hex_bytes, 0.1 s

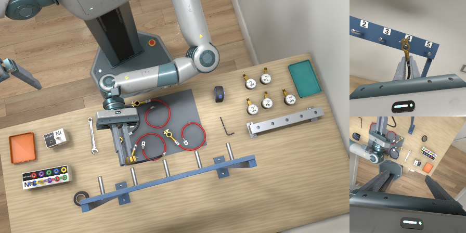R -407 668 175, 0 100 0, -86 0 -50, 128. L -148 852 25, 27 -16 -95, -89 -42 -18, 13. Base. Camera 2051, 0 98 19, 100 0 0

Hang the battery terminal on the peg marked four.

800800800800800800000800800800800800800FFF800800800
